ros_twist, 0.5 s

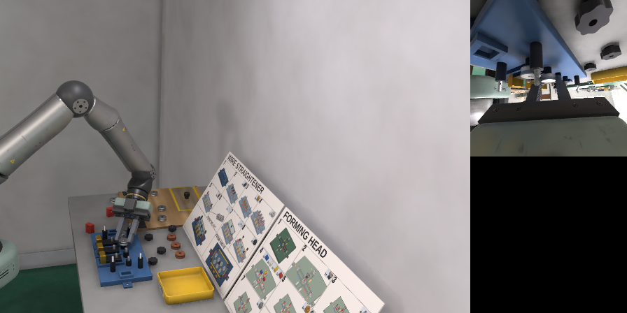R 285 -333 39, -75 -9 -66, 12 -99 0, 27. Base. Camera -945 -993 807, 91 25 -33, 29 -96 7

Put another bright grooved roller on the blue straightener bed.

twist: {linear: {x: 0.000, y: 0.000, z: 0.000}, angular: {x: 0.00, y: 0.00, z: 0.00}}
gripper: {position: 0.037}
cmd_vel: {linear: {x: 0.000, y: 0.000}, angular: {z: 0.000}}
